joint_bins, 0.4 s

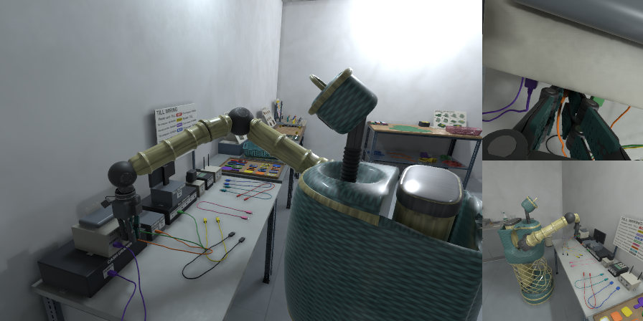R joints 119 -8 67 81 -55 -71 57, 658 326 936, 0 0 -100, 33 -94 0, 11. Torso joints 520. Base. Camera -106 699 1474, 58 -76 -31, -79 -61 2

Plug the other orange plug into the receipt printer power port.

128 128 128 128 128 128 127 57 128 128 128 128
